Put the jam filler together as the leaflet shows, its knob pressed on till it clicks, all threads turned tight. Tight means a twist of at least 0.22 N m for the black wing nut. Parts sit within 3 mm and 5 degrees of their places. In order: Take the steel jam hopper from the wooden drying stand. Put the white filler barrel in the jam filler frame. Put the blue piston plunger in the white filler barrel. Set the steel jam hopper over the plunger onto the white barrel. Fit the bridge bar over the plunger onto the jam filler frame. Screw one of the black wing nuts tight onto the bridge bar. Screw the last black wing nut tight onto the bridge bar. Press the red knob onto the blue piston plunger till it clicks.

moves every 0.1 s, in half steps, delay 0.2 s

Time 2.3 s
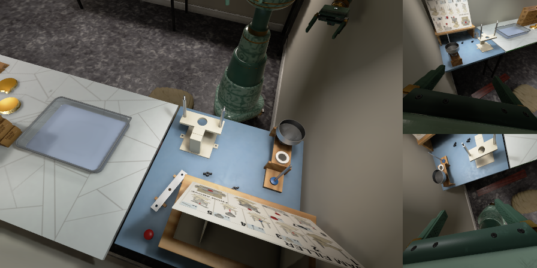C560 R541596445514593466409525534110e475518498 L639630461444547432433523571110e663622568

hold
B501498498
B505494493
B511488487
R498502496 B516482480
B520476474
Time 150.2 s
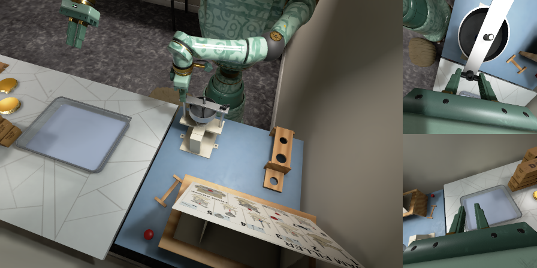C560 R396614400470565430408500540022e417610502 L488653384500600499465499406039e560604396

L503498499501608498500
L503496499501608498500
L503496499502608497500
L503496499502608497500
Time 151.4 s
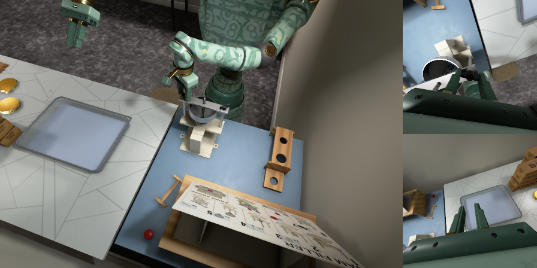C560 R396614400470565430408500540022e417610502 L488653384499600500447499585039e558615399

L502496501499598497500
L502496501499580497500
L502496501498552499500
L502496501498524499500
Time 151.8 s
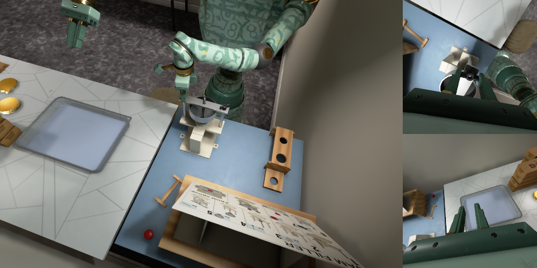C560 R396614400470565430408500540022e417610502 L488653383500600500522500597039e556618401

hold
hold
L502496501498500499513
hold
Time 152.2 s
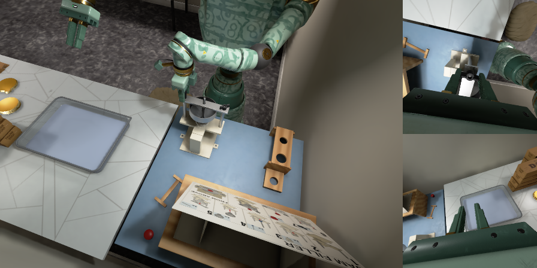C560 R396614400470565430408500540022e417610502 L488653383500600500533500594039e556618402

hold
hold
L500500500500496500500
L500500500500484500500
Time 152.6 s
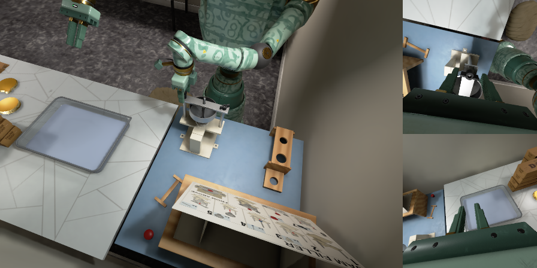C560 R396614400470565430408500540022e417610502 L489652384500600500533500594052e556617402

R502498501 L500500500500466500500
L502500501500434500500
L502500501499408502500
L502498501499394502500
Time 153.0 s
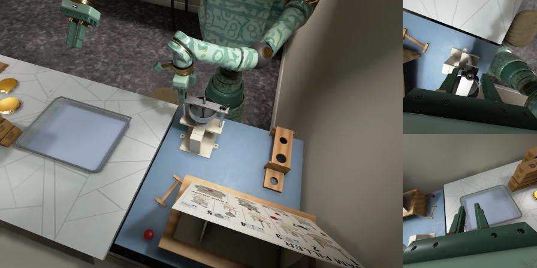C560 R396614400470565430408500540022e417610502 L488653383501600500516500599052e556617402

L499498502500392500500
L500500500500390500500
L500500500500390500500
L502500501497392501500
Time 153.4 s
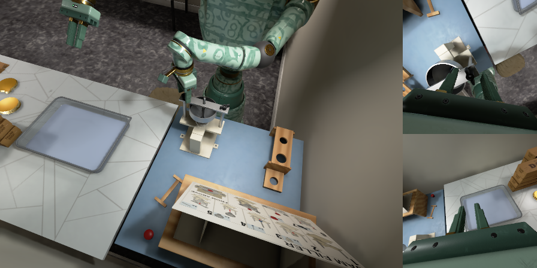C560 R396614400470565430408500540022e417610502 L488653384500600500444500583052e557614400

L502498501497392501500
L502498501500390500500
L502498501500390500500
L502498501500392500500
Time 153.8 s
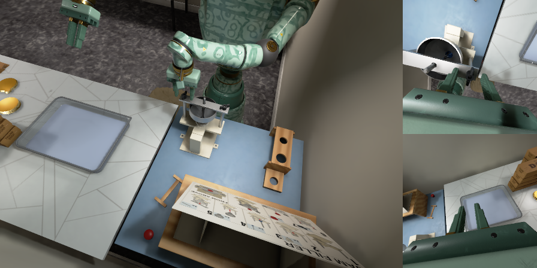C560 R396614400470565430408500540022e417610502 L488653384500600500402500519052e558611398

L502498501499392502500
L500498500499392502500
L500500500500390500500
L500498500500390500500
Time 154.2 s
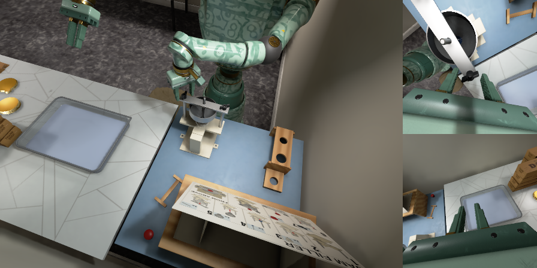C560 R396614400470565430408500540022e417610502 L488653384500600500423500436052e559606396

L502498501500392500500
L502498501500392500500
L503500499500390500500
L502498501498390499500
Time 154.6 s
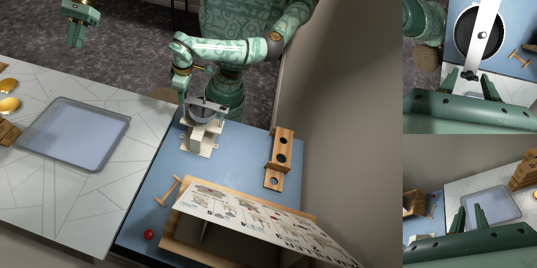C560 R396614400470565430408500540022e417610502 L488653384500600500490500400052e560602396

L502498501498392499500
L500498500499392502500
L500498500499394502500
L502498501499412502500
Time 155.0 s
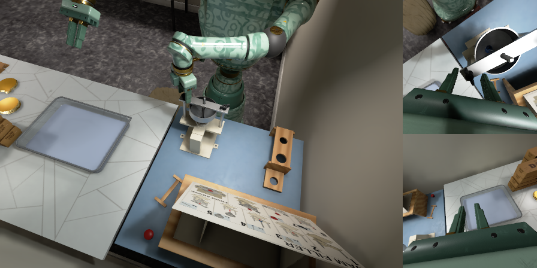C560 R396614400470565430408500540022e417610502 L488653384500600500564500423052e560598396

L502498501500434500500
L502498501500464500500
L500500500500488500500
hold
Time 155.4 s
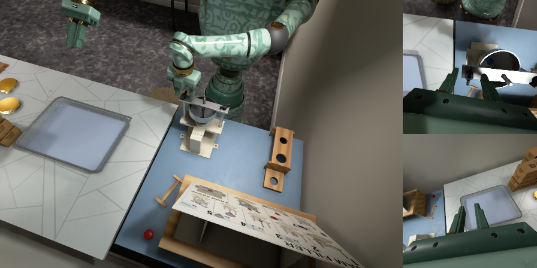C560 R396614400470565430408500540022e417610502 L488653383500600500592500461052e560596395

L502500501500500500500
hold
hold
L500498500500500500460
L500498500500500500460
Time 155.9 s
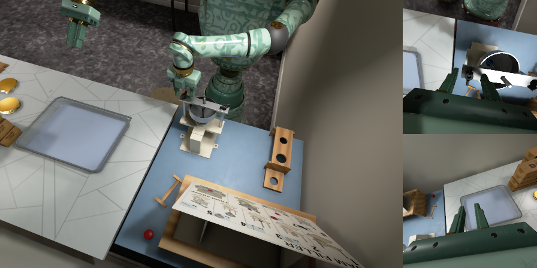C560 R396614400470565430408500540022e417610502 L489653383500600500593500463052e560596396

L499498502500500500469
hold
L503498499500504500500
L503498499500520500500
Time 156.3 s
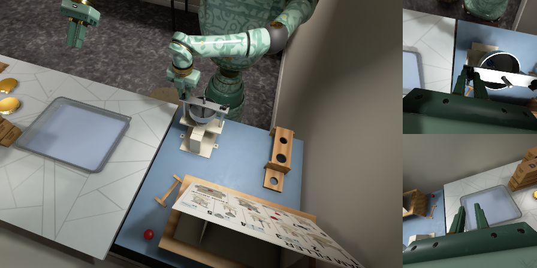C560 R396614400470565430408500540022e417610502 L488653384500600500593500463017e560596396

L503498499500542500500
L503498499500570500500
L503498499500594500500
L503498499500606500500
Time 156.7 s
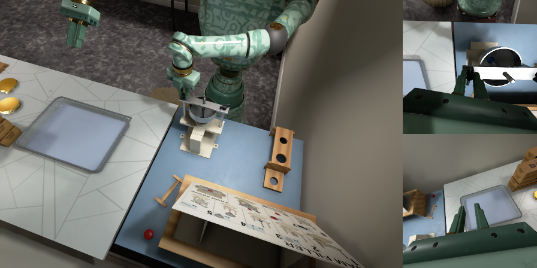C560 R396614400470565430408500540022e417610502 L488653384500600500579500438017e560597396

L503498499503608499500
L503498499503610499500
L503498499501610498500
L503498499500608500500
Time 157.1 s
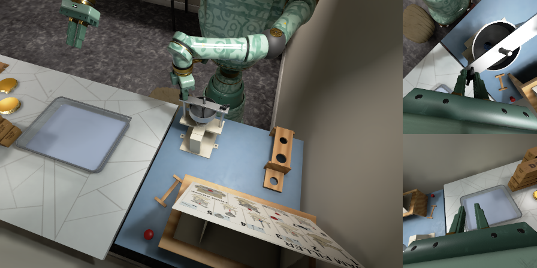C560 R396614400470565430408500540022e417610502 L488653384500600500524500403017e560601396

L503498499500608500500
L503498499501610498500
L503498499501610498500
L503498499501608498500
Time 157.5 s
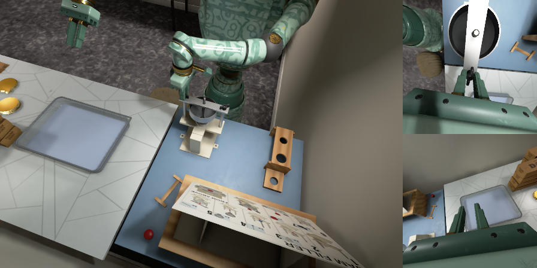C560 R396614400470565430408500540022e417610502 L488653384500600500441500420017e559606397

L503498499501608498500
L503498499501610498500
L503498499501610498500
L503498499501608498500
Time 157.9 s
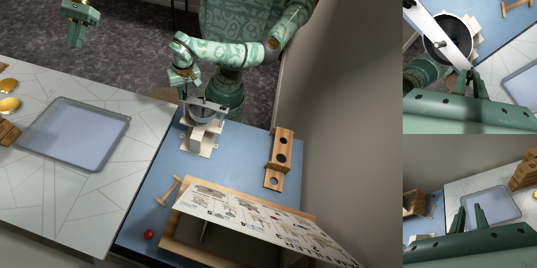C560 R396614400470565430408500540022e417610502 L488653384500600500403500475017e559609397

L501498498501608498500
L501498498501608498500
L500498500501608498500
L500496500501608498500
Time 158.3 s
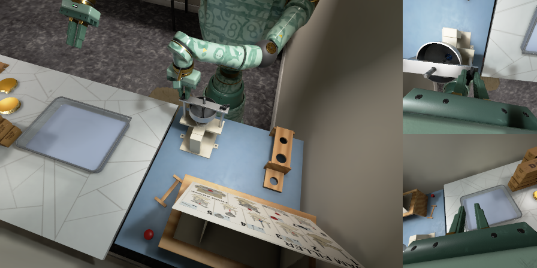C560 R396614400470565430408500540022e417610502 L488653384500600500413500550017e558612399

L500496500500610500500
L500496500500610500500
L500496500500604500500
L500496500500588500500
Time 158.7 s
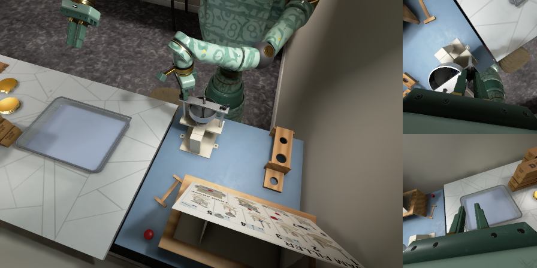C560 R396614400470565430408500540022e417610502 L489653384500600500474500597017e557615400

L499496502502566501500
L499496502503538499500
hold
L499496502500502500500
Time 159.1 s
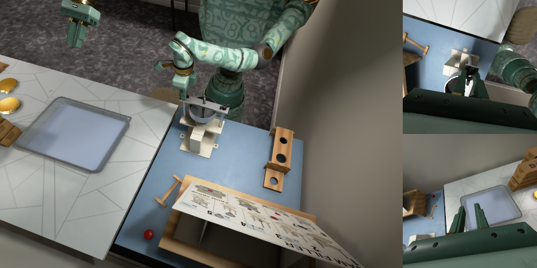C560 R396614400470565430408500540022e417610502 L489653383500600500530500595017e556618402

hold
hold
L499496502500500500535
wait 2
L502500501
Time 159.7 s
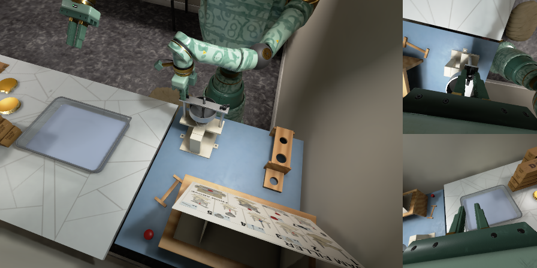C560 R396614400470565430408500540022e417610502 L488653383500600500533500594026e556618402

L502500501500496500500
L503500499500484500500
L503500499500466500500
L502500501500434500500
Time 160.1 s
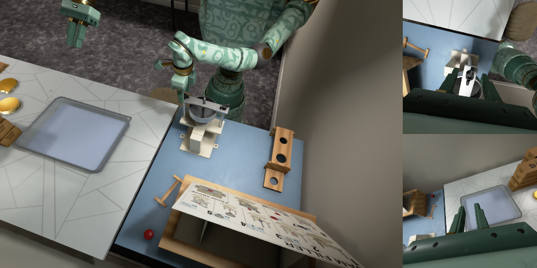C560 R396614400470565430408500540022e417610502 L488653384500600500531500595052e556617402

L502500501499406502500
L502500501499394502500
L502498501500392500500
L500498500500390500500
